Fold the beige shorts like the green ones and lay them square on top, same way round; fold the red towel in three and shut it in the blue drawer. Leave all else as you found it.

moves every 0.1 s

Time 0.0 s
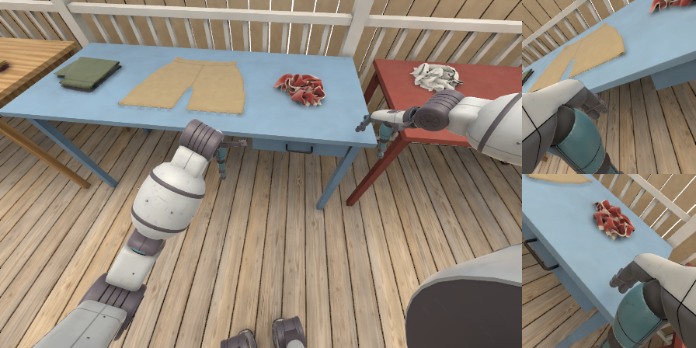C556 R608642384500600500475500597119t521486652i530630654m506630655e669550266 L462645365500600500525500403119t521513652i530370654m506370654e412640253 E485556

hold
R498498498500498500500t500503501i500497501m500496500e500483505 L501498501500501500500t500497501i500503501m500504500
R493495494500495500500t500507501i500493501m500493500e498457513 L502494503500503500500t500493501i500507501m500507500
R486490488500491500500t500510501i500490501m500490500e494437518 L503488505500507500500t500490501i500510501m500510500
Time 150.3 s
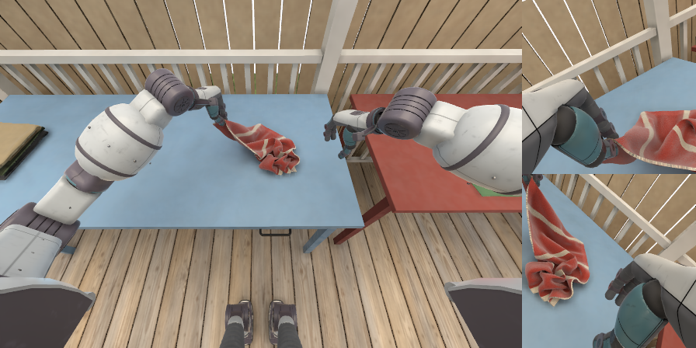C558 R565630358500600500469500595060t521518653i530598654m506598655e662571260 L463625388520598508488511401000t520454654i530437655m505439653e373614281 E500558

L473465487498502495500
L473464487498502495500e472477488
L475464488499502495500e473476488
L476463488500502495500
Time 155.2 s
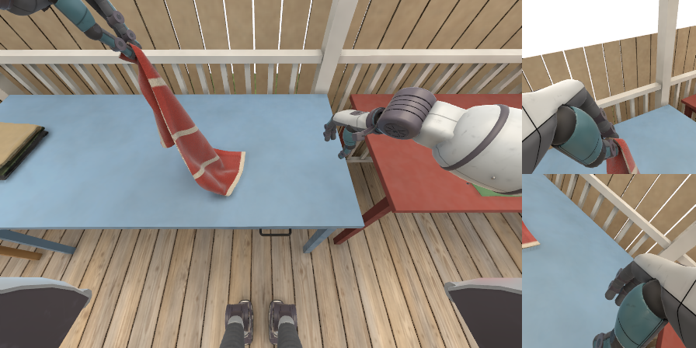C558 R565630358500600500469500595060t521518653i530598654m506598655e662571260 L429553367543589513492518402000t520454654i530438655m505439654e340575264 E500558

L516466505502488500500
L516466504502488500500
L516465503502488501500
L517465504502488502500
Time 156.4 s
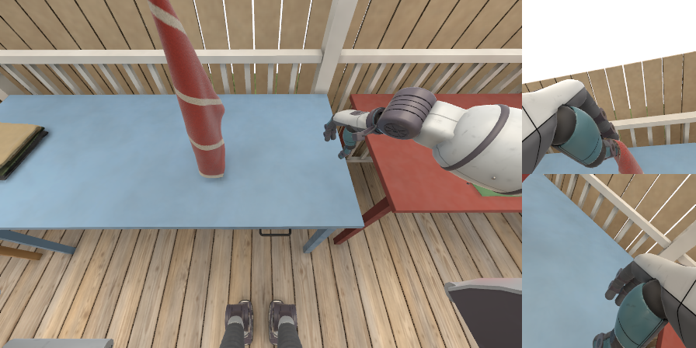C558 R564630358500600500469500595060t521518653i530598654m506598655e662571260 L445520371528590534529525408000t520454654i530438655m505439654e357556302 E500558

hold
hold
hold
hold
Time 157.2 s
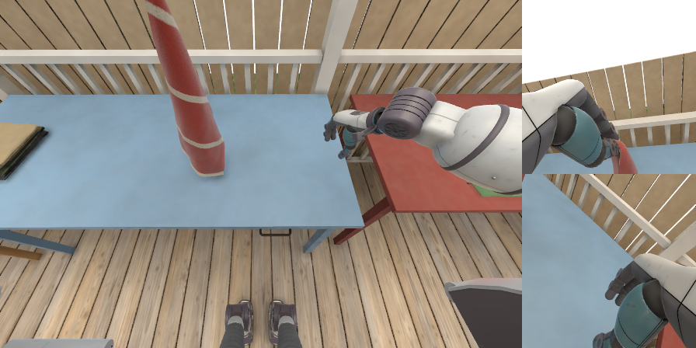C558 R565630358500600500469500595060t521518653i530598654m506598655e662571260 L445520371529590534529525408000t520454654i530438655m505439654e357556302 E500558

hold
hold
hold
hold
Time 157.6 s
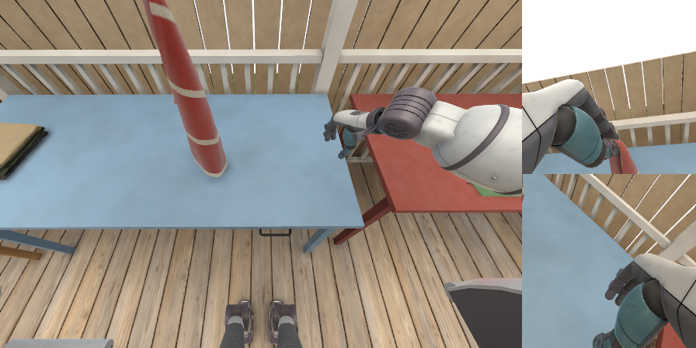C558 R564630358500600500469500595060t521518653i530598654m506598655e662571260 L445520371529590534529525408000t520454654i530438655m505439654e357556301 E500558

hold
hold
hold
hold
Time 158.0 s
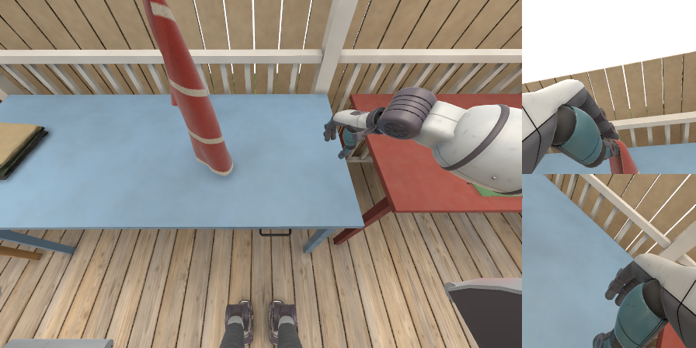C558 R564630358500600500469500595060t521518653i530598654m506598655e662571260 L445520371529590534529525408000t520454654i530438655m505439654e357556301 E500558

hold
hold
hold
hold
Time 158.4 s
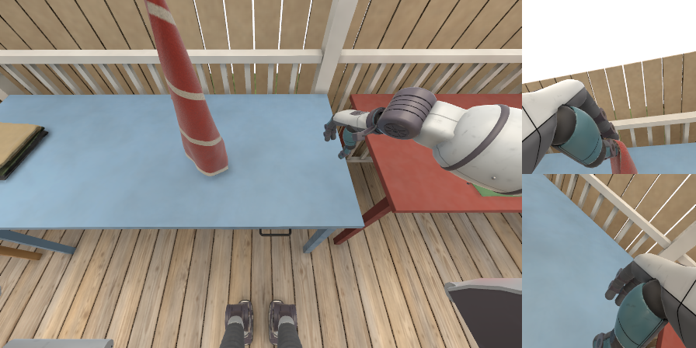C558 R564630358500600500469500595060t521518653i530598654m506598655e662571260 L445520371529590534529525408000t520454654i530438655m505439654e357556301 E500558

hold
hold
hold
hold
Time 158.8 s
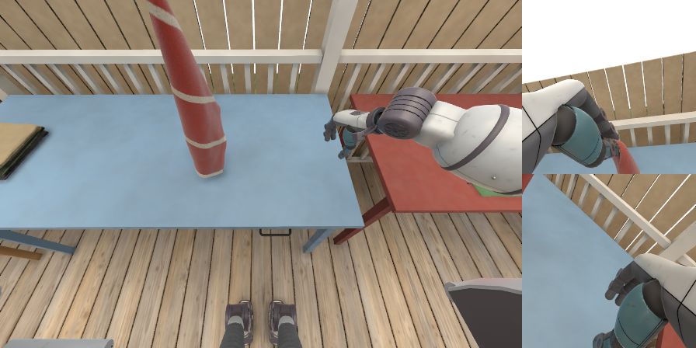C558 R564630358500600500469500595060t521518653i530598654m506598655e662571260 L445520371529590534529525408000t520454654i530438655m505439654e357556301 E500558

hold
hold
hold
hold
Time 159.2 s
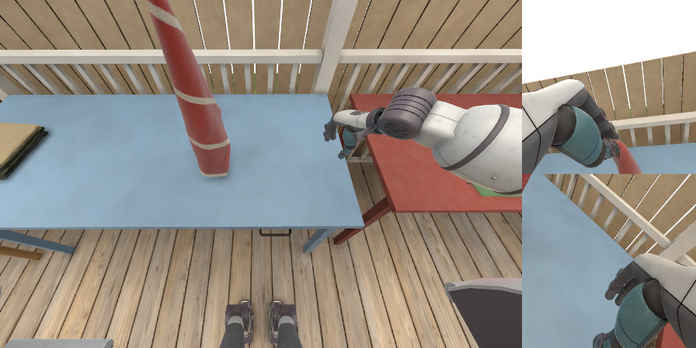C558 R564630358500600500469500595060t521518653i530598654m506598655e662571260 L445520371529590534529525408000t520454654i530438655m505439654e357556301 E500558

hold
hold
hold
hold
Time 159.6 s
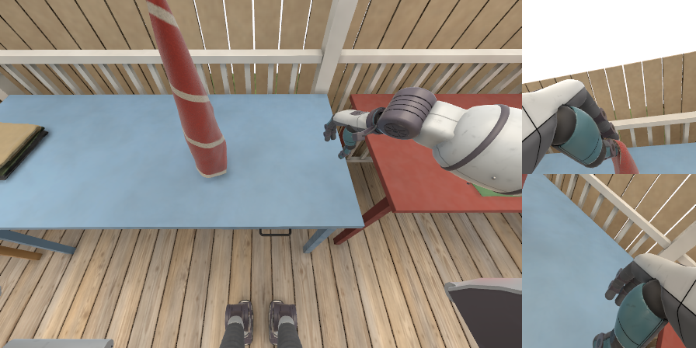C558 R564630358500600500469500595060t521518653i530598654m506598655e662571260 L445520371529590534529525408000t520454654i530438655m505439654e357556301 E500558

hold
hold
hold
hold
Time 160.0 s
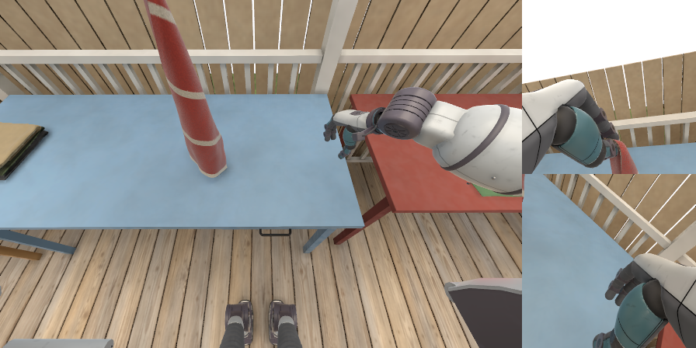C558 R564630358500600500469500595060t521518653i530598654m506598655e662571260 L445520371529590534529525408000t520454654i530438655m505439654e357556301 E500558

hold
hold
hold
hold
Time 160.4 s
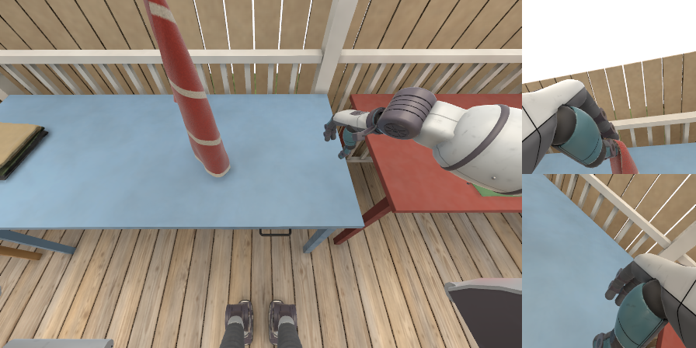C558 R564630358500600500469500595060t521518653i530598654m506598655e662571260 L445520371529590534529525408000t520454654i530438655m505439654e357556301 E500558

hold
hold
hold
hold
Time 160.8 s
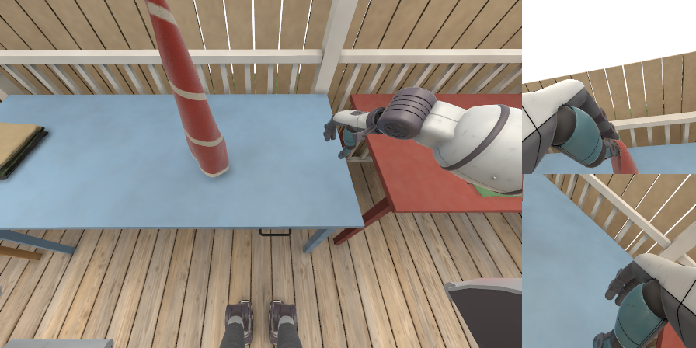C558 R564630358500600500469500595060t521518653i530598654m506598655e662571260 L445520371529590534529525408000t520454654i530438655m505439654e357556301 E500558

hold
hold
hold
hold
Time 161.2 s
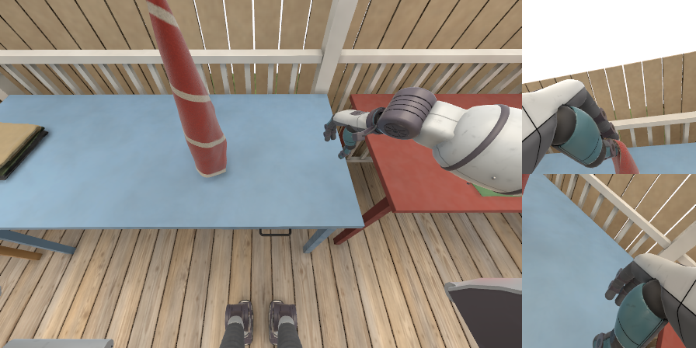C558 R564630358500600500469500595060t521518653i530598654m506598655e662571260 L445520371529590534529525408000t520454654i530438655m505439654e357556301 E500558

hold
hold
hold
hold
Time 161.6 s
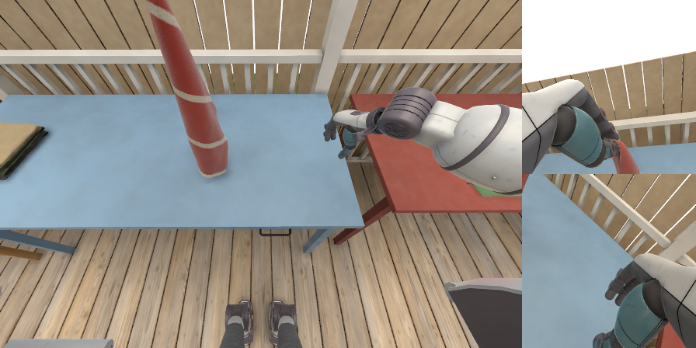C558 R564630358500600500469500595060t521518653i530598654m506598655e662571260 L445520371529590534529525408000t520454654i530438655m505439654e357556301 E500558

hold
hold
hold
hold
